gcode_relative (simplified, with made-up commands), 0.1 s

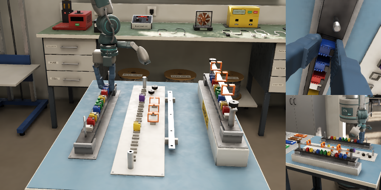R 465 332 50, -1 0 -100, 98 17 -1, 21. Base. Camera 874 -800 504, -22 90 -38, 97 24 1

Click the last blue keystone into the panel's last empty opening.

G91 G1 X-0.3 Y-0.2 Z0.3 A0.0 B0.0 C0.0 S0.0
